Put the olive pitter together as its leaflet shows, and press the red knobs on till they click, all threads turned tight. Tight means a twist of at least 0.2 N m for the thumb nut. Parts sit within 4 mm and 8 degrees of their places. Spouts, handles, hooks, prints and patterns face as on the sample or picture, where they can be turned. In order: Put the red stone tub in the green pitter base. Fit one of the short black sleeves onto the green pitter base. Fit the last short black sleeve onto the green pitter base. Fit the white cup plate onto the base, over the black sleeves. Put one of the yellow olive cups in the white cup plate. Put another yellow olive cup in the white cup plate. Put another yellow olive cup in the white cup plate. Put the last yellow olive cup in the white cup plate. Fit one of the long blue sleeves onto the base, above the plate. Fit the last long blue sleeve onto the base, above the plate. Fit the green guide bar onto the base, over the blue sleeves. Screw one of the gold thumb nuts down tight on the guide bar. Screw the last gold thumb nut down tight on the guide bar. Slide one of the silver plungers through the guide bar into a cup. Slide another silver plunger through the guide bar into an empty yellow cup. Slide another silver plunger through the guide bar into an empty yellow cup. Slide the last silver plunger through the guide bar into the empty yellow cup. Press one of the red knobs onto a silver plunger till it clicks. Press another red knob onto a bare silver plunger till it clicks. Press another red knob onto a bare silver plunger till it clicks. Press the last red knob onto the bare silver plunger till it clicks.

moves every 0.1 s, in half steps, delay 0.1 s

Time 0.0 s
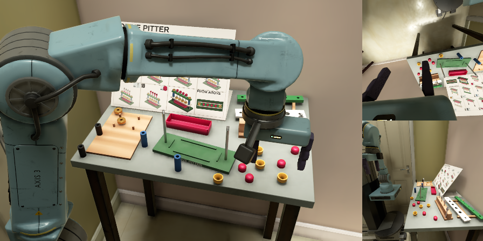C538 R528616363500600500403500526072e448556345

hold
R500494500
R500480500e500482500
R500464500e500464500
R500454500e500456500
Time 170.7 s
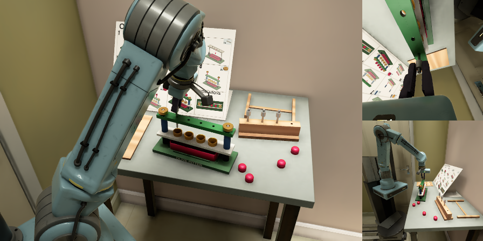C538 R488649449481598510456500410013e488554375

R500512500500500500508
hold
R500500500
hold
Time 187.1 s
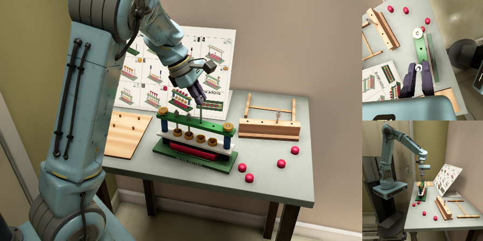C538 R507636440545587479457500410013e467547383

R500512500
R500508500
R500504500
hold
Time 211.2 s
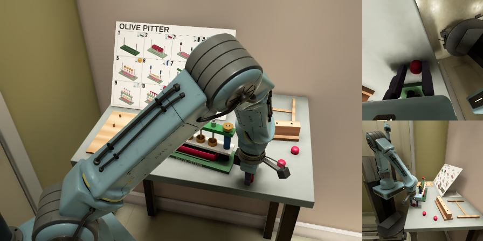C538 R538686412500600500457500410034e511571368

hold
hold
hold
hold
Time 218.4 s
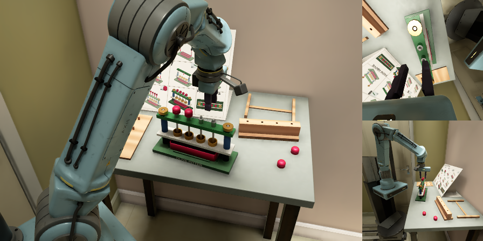C538 R515640438500600500456500410031e484551372

R597536475501500499503
R591546475
R587554476
R580562480
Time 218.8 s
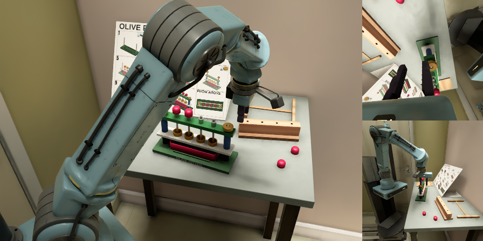C538 R539649431500600500456500410034e500562370

R573570481499498499500
R570580481
R563580482
R554574485
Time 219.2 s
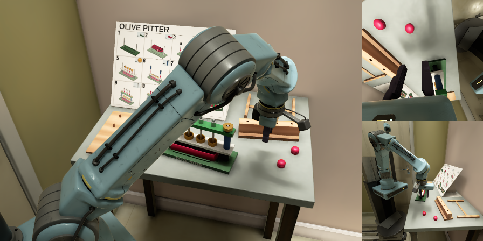C538 R553663428500600499457499410034e510571371

R546564487
R531544493
R519526496
R507510499
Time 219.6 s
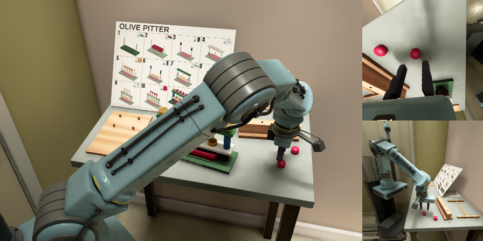C538 R563678425500600499457499410034e519582372

hold
hold
hold
R500510500
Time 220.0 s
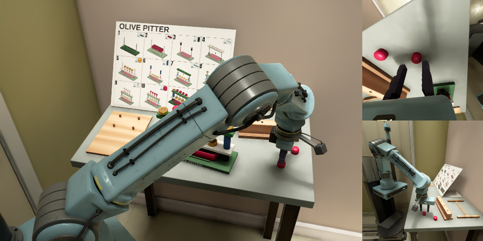C538 R564679425500600499457500410034e519582372

R500520500
R500526503
R500526503
R503522503
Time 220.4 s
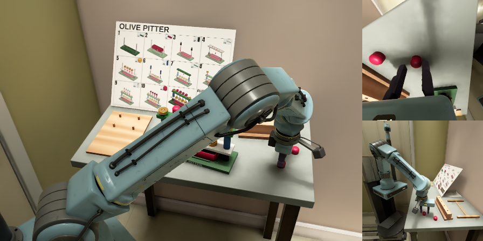C538 R564684425500600500457500410034e520585373

R501518501
R501508501
R500502500
hold
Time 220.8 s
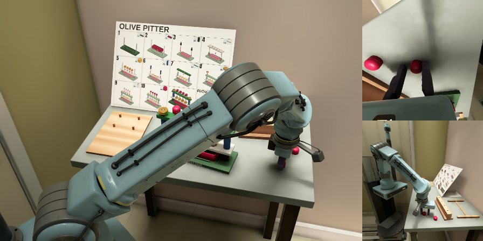C538 R564686425500600500457500410034e521586374

R500500500500500500476
hold
hold
hold
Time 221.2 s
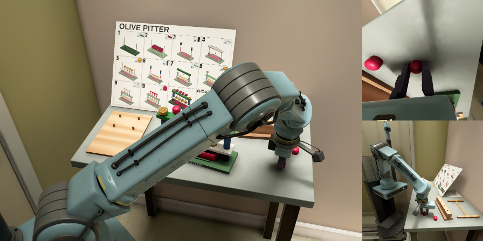C538 R564686425500600500457500410023e521586374

hold
hold
hold
hold
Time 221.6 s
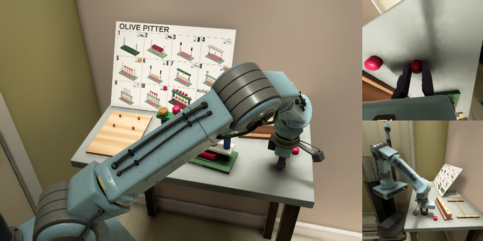C538 R564686425500600500457500410022e521586374

R500484500
R494466500
R477444505e479464487
R461426509
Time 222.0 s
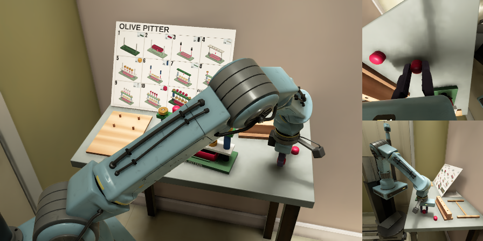C538 R563681425500600500457500410022e520584373

R450416511
R443418515
R440422515
R434424515
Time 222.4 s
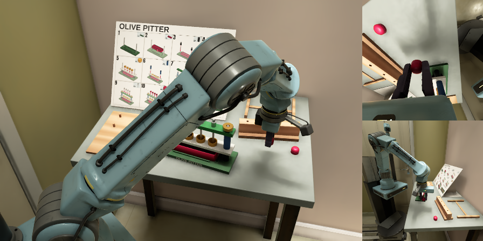C538 R552663428501600500457500410022e511572371

R430428516
R426434517
R420444520
R413454521
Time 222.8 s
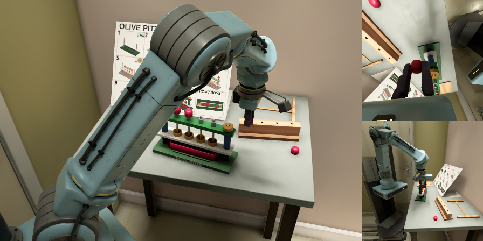C538 R536647432501600500457500410022e498560370

R409472522
R406488522
R413504521
R431512517
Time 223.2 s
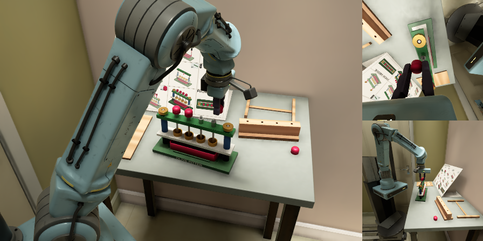C538 R515642437501600500457500410022e486552371

R451514512
R470508506
R487504501
hold
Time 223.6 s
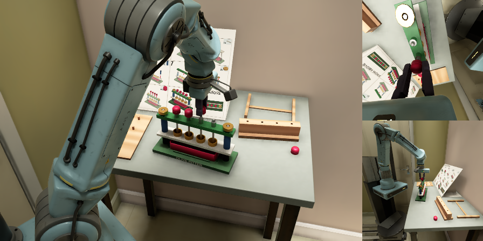C538 R506644439500600500457500410022e481550373

R501500501
hold
hold
hold
R500504500
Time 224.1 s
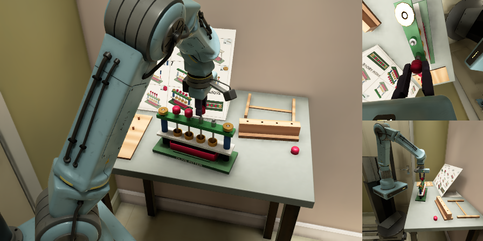C538 R506644439500600500457500410022e482550374

R500508500
R500510500
R499510499499502501500
R499510499
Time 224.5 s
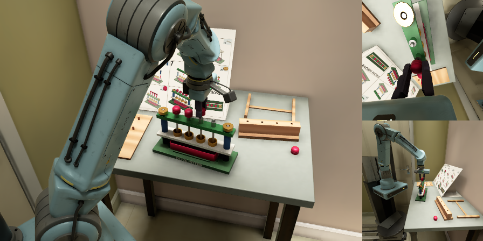C538 R506646439500600500456500410022e483551374

R500512500
R500512500
R500510500
hold
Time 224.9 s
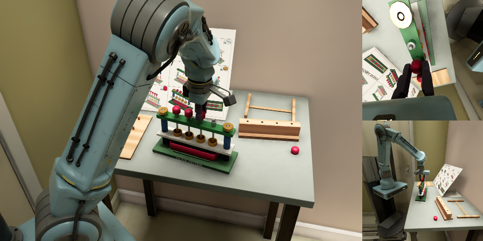C538 R506649439500600499456499410022e483552375

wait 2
R500502500
R500506500
R500508500
R500512500
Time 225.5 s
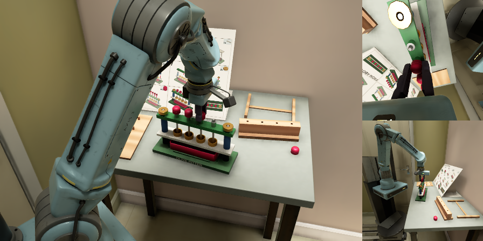C538 R506649439500600499456499410022e484552375

R500516500
R500520500
R500522500
R500526500
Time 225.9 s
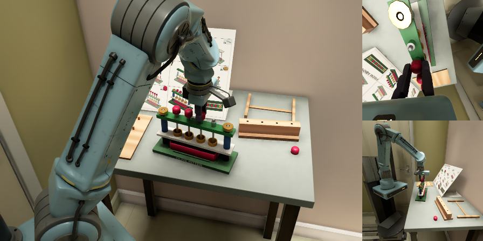C538 R506649439501600500456501410022e484552375

hold
hold
R500518500
R500512500
R500506500
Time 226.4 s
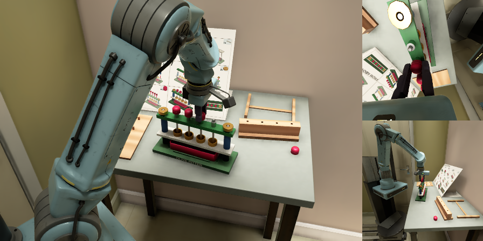C538 R506649439500600500456500410022e484552375

R500500500500500503510
R500500500501500501509
R500500500500500500500
hold
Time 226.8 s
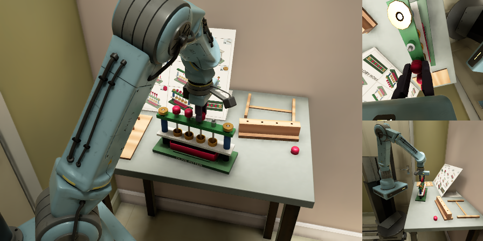C538 R506649439499600500456500410022e484552375

hold
hold
hold
hold
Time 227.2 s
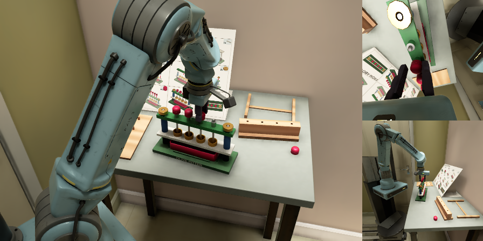C538 R506649439499600500456500410031e484552375

hold
R499500499
R499496496
R500482497
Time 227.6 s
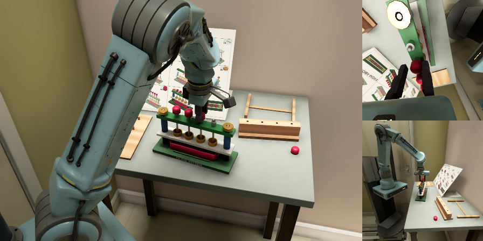C538 R506649439499600500456500410031e484552375

R501468499
R511458500
R530458500
R561476501
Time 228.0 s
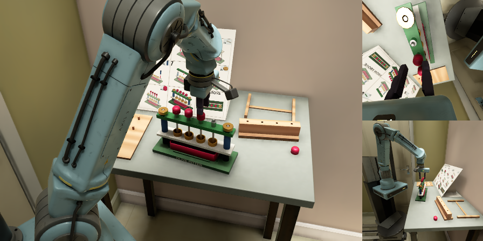C538 R508642439500600500456500410031e481550373

R588500500
R600518499
R599528501e566544507
R593540501e566550509
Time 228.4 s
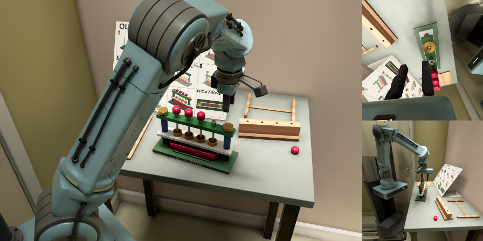C538 R527642439499600500456499410031e490555373

R592552499e563554512
R588560500e560556515
R583564502500498497500e559560516
R583566502
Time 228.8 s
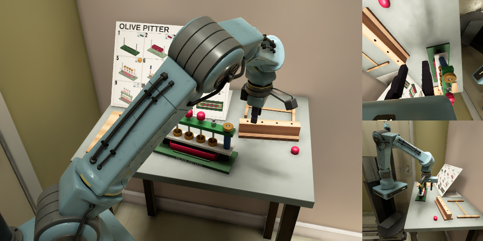C538 R549656438500600499457499410031e508570377

R582564500501500499500
R582566500
R581564501
R571556503
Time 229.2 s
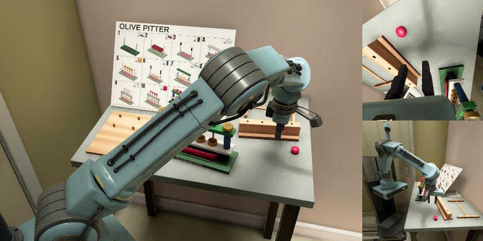C538 R565669438500600499456499410031e516582379

R561550501
R543534499
R525518501
R511508500
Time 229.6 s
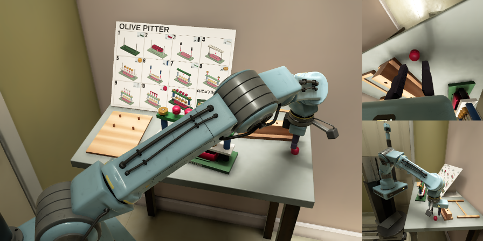C538 R576678438500600499457499410031e523595383

hold
R500500500
hold
hold
R500510500
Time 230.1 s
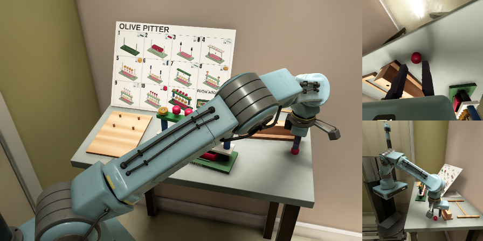C538 R577679438500600500457500410031e524597384

R501520501
R500526503
R501526504
R503524503
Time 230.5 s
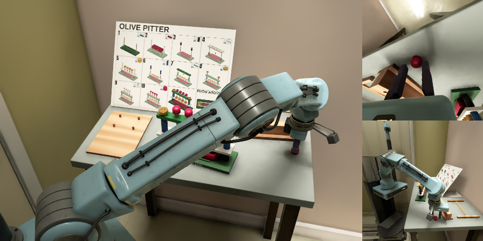C538 R577683439500600500457500410031e525599384

R501518501
hold
R500502500
R500500500500500500479
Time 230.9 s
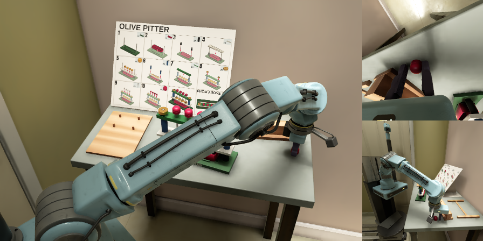C538 R578686439500600500457500410031e526601385

R500500500
hold
hold
hold
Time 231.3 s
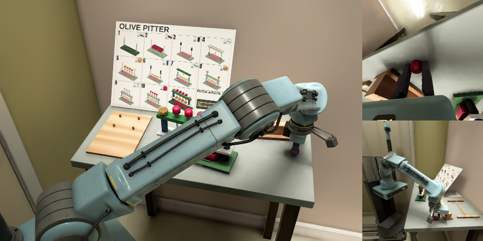C538 R578686439500600500457500410023e526601385

hold
hold
hold
R499484501
R494466500
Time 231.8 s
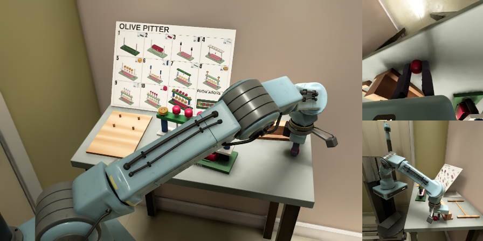C538 R578686439500600499457500410022e525601385

R473446498
R451434497
R436426496
R429424495
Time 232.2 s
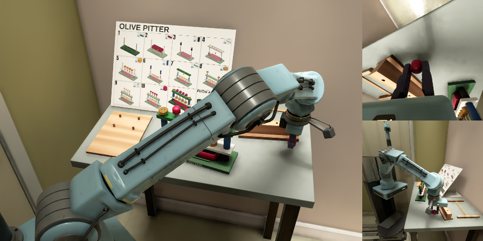C538 R572676439501600500457500410022e521591383

R427426495
R427430495
R421434494e451434474
R418440494
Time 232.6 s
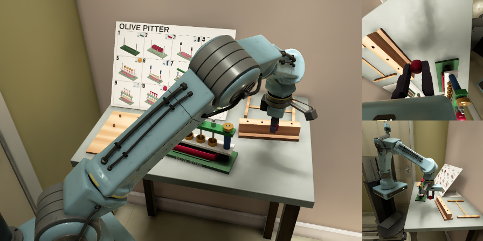C538 R556659438501600500457500410022e511574378

R414448493
R408456495
R405466495
R404474494
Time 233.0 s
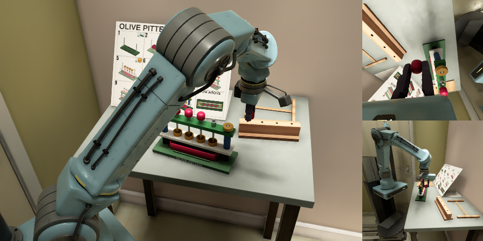C538 R537647436501600500457500410022e498561373

R412484494
R428494496
R453504497
R473508498
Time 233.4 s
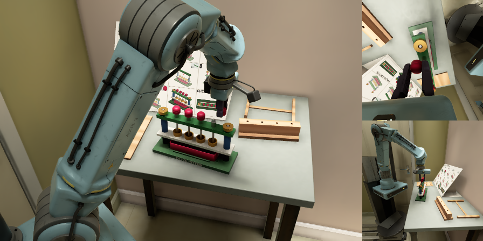C538 R517643435500600500457500410022e485551371

R489508500
hold
hold
hold
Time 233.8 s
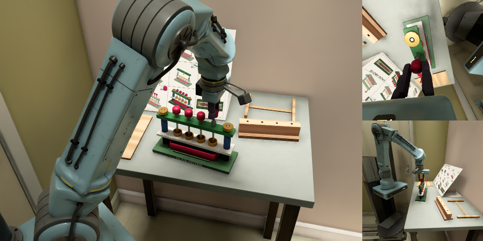C538 R514644435500600500457500410022e485551371

R501502499
R500506500
R500510500
R500512500
R500512500
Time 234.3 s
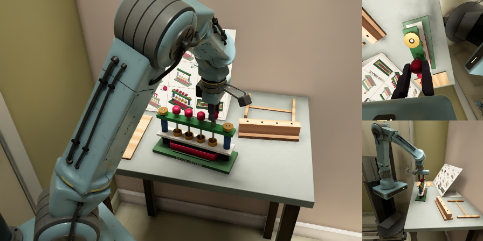C538 R514646435500600500457500410022e485552371

R500510500
R500510500
R500508500
R500504500
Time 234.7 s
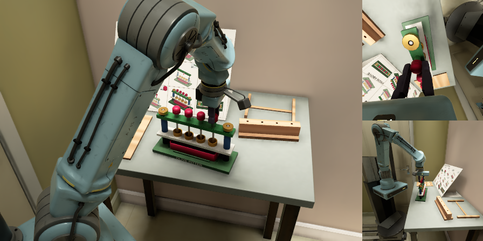C538 R514649435500600500457500410022e487553372

hold
hold
hold
R500504500
R500506500
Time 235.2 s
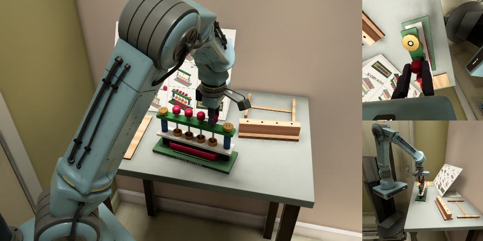C538 R514649435500600500457500410022e487553372

R500508500499502501500
R500510500
R500514500
R499518499
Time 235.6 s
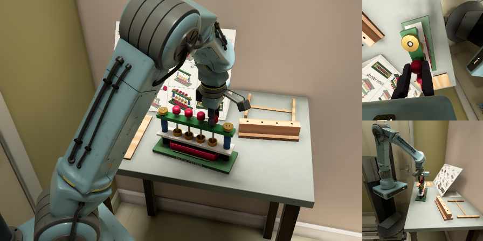C538 R514649435500600500456500410022e487553372

R499522499
R499524499
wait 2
R499516499
R499510499
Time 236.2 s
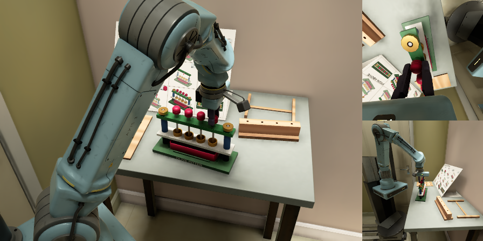C538 R514650435501600501456501410022e487553372

R500506500
R500502500499500501510
R500500500499500501508
hold
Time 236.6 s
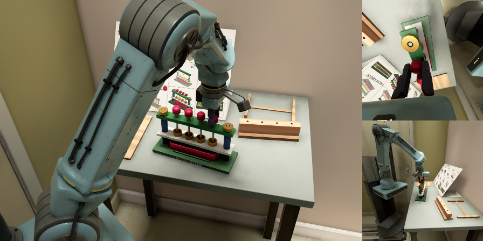C538 R514650435500600500456500410024e487553372

R500500500500500500500
hold
R499498499
R497496497
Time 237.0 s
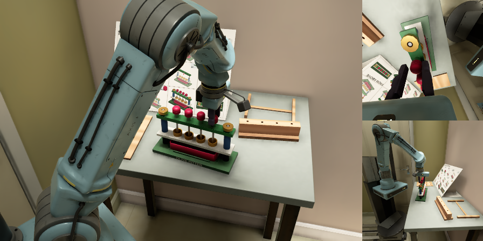C538 R514650435500600500456499410031e487553372

R497486497
R499472499
R496458493
R489452483500500500503
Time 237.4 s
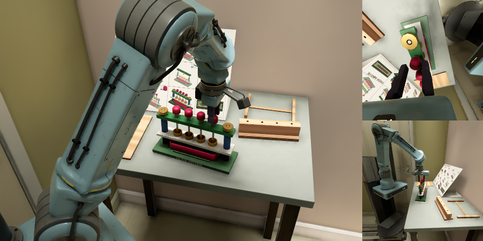C538 R514645434500600500456500410031e483550370

R474456464
R461462446500500500506
R456458438
R456454438500500500500
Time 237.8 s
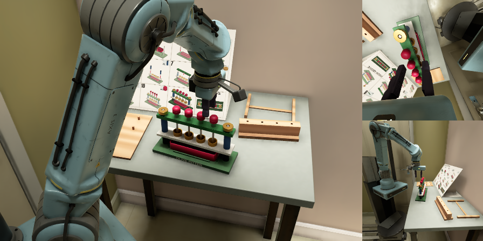C538 R509636427500600500456500410037e473545364

R461458446
R466462455500500500503
R478474471
R488484484
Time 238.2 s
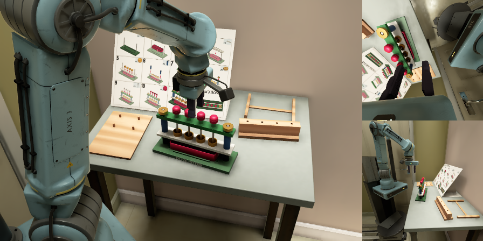C538 R500626415500600501456501410040e452539359

R495494491
hold
R500500500
hold
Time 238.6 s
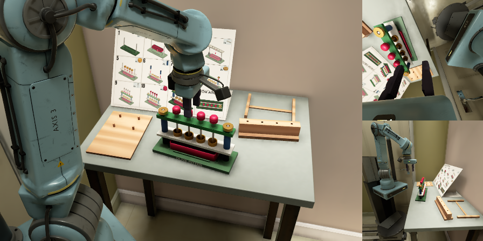C538 R498624412500600500456501410040e446538359

hold
hold
hold
hold
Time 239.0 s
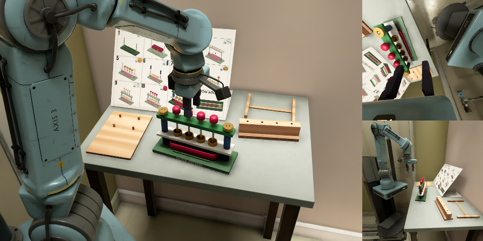C538 R498624413500600500456500410040e446538359

hold
hold
hold
hold
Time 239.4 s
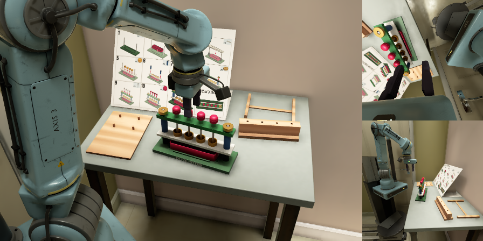C538 R498624413500600500456500410040e446538359

done
